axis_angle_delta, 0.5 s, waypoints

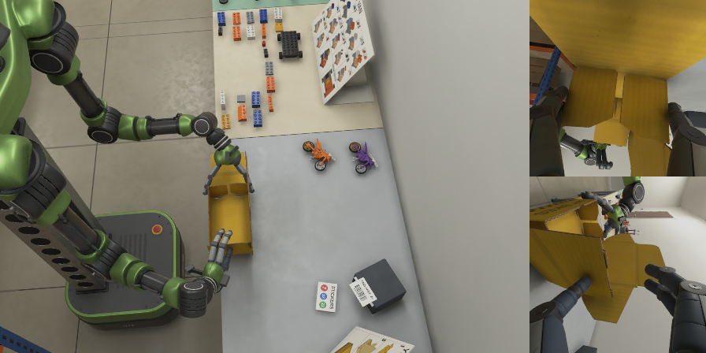R 513 -259 983, 38 91 -16, -5 19 98, 75, tips 0 -47 145, 12 45 146, -12 45 147. L 517 -12 850, -5 -81 -58, 100 -2 -6, 126, tips 0 78 144, 12 -75 146, -12 -79 145. Base. Camera 611 -850 2419, 2 49 -87, 100 -8 -3

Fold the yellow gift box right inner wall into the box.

right position: 0.0 0.9 -4.5; rotation: 0.98 0.10 0.17 21.2; gripper: 7.2; thumb: 0.0 0.1 0.0; index: 0.0 -0.1 0.0; middle: 0.0 -0.1 0.0
left position: 0.0 0.0 0.0; rotation: -0.41 -0.67 -0.62 0.1; gripper: 12.2; thumb: 0.0 -0.4 0.1; index: 0.0 0.1 0.1; middle: 0.0 0.4 0.2
base: 0.0 0.0 0.0
